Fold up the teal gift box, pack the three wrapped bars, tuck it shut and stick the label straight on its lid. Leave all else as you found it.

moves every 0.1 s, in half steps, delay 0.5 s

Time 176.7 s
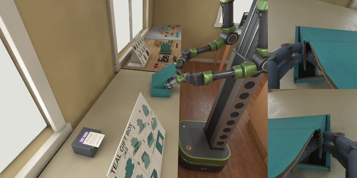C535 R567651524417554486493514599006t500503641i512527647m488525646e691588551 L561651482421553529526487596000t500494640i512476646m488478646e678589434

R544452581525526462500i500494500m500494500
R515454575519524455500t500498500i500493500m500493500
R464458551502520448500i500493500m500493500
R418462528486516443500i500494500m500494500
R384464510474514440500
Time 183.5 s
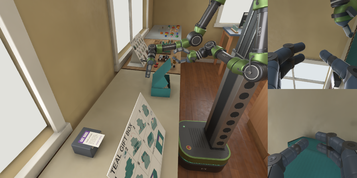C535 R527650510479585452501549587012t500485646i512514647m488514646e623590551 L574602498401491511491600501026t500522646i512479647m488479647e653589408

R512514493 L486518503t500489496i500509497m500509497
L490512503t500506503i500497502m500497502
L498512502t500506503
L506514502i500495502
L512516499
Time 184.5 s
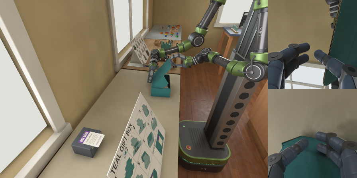C535 R531659504478585453504549587012t500485646i512514647m488514646e626591549 L569612499402490515490599502007t500511644i512487647m488487647e656590410

L500522500t500512504
Rm500498499 L500522500t500514505
L500524500t500516505
L502526500t500518506
Rm500498499 L504526500t500521506
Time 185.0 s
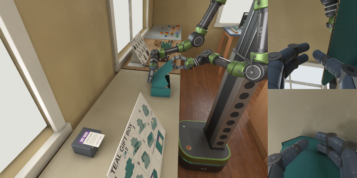C535 R531659504478585453504549587013t500485646i512514647m488515647e625590549 L572615499402491515491600502006t500509643i512486646m488486647e655589409

L506526500t500522506
L506524500500500506500t500524506
Rm500498499 L510522499501500512500t500521505
Rm500498499 L516524499503500518500
L524528496504500522500t500507502
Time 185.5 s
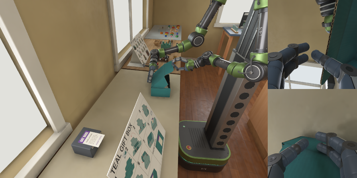C535 R531658504477585453503549587013t500485646i512514647m488515647e625590549 L573619498402491515491600502003t500507642i512486646m488486647e654589409

L526538496504500526500t500502501
L528546496504500530500t500499500
Rm500499500 L522552496504500532500t500497499
Rm500500501 L516554497504500532500t500496499
L506548500504500528500t500496499
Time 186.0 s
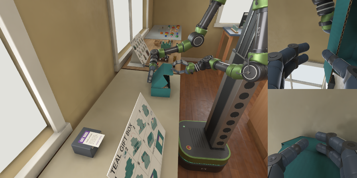C535 R531659504478585453504549587012t500485646i512514647m488513646e625590549 L576624498402485515485599502024t500527648i512486646m488486647e652590409

L496538500504500522500t500497499
L484528503503500510500t500498499
Rm500500499 L478520504502500500500t500499500
L482510503500500496500
hold
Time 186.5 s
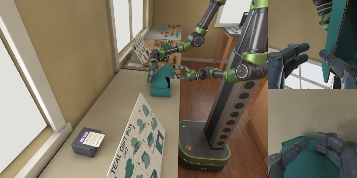C535 R531659504478585453504549587012t500485646i512514647m488513647e625591549 L580634497408464514464593505017t500520647i512486646m488486647e648592415

hold
L500500500t500503501
hold
Lt500504501
L496500500499500492500t500513501i500492500m500492500
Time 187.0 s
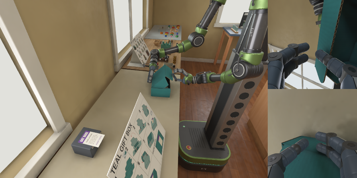C535 R531659504478585453504549587012t500485646i512514647m488514646e626591549 L577639498410459514459591506011t500514645i512486646m488486647e648593422

Rm500500501 L488500501496500476500t500522500i500485500m500485500
L482500501495500464500t500523499
L482500503493500456500t500519499
L484502503493500454500t500513499
L484504503493500454500t500509500
L484504503493500454500t500505501
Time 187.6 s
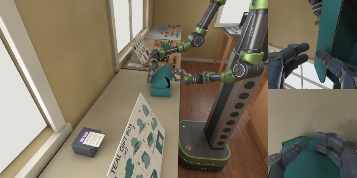C535 R531659504478585453504549587012t500485646i512514647m488514646e626591549 L577639498409460514461592506014t500516645i512485646m488485647e649593421

L484500503493500452500t500503501
L486498503495500452500t500501501
L488498503495500452500t500499501
Rm500500499 L488498503495500454500t500498501
L486500503493502454500t500497501
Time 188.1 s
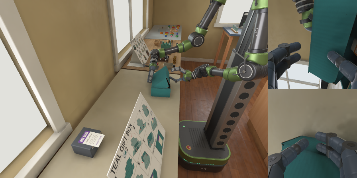C535 R531659504478585453504549587012t500485646i512514647m488514647e626591549 L573640498402490515490600501048t500537644i512471647m488471647e652592415

L486502505493502454500t500497501
L486506505493500454500t500497501
L488508505493500452500t500497501
L488510503493500452500
Rm500499500 L488516505493500460500
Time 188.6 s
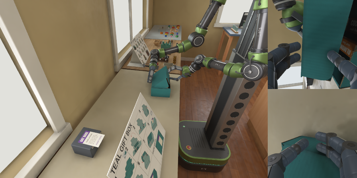C535 R531659504478585453504549587012t500485646i512514647m488514647e626591549 L570641498404526514525597497047t500536645i512471647m488471647e657591416

L484524505496500474500t500498500
Rm500497500 L484532505i500500502m500501501
R510504499 L486538503t500498499i500497503m500498502
Rm500494499 L488536505t500498499i500493504m500495503
L498524500i500498501m500498501
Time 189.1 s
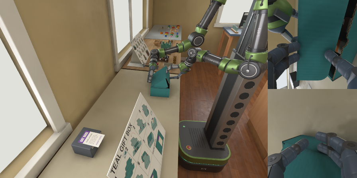C535 R531658504477585453503549587013t500485646i512514647m488516647e625590549 L568642499418556512556583492044t500531646i512470646m488470646e656593425

L506516500
L506512500i500501499
L506510498
Lt500501500
hold
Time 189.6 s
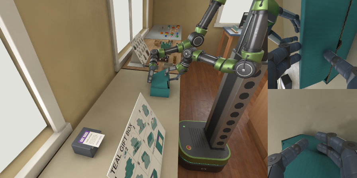C535 R531659504478585453503549587012t500485646i512514647m488514647e625590549 L567648499425565512565576491041t500529646i512471647m488471647e654594430

L500502500m500501499
hold
Lm500502499
Rm500499499 L502498500500500500500
L508494495499504492500
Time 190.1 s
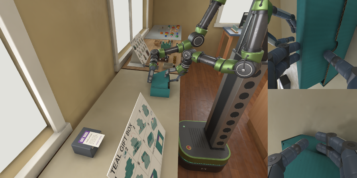C535 R531659504478585453504549587012t500485646i512514647m488514647e626591549 L568650499425566512565575491042t500529645i512470647m488470647e654594429

L514490493497506482500
L518494493497506480500m500501500
L518502495497504484500
L518514495
Rm500501501 L518524497m500502500
R500494502 L516532497500500498500
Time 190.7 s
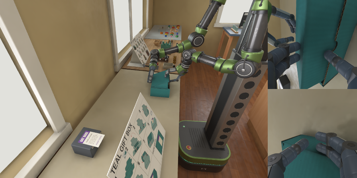C535 R531659504478585453504549587012t500485646i512514647m488513646e626591549 L568650499426567512566575490042t500530645i512471646m488471646e654594429

R496490502 L514534497m500503500
R494486504 L514536497i500503500
R490484507 L512534497m500504500
R493482509 L508532497
R493478511 L506526500i500503499
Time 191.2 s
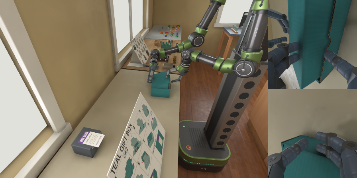C535 R531659504478585453504549587012t500485646i512514647m488513646e626591549 L571651498434574512573567487044t500530645i512469647m488469647e654594430

R495476514500502500500 L504520500m500504499
R497474516 L504514500i500503499
R497474518 L504510500i500502500
R497474520500502502500
R497476518 L502494500
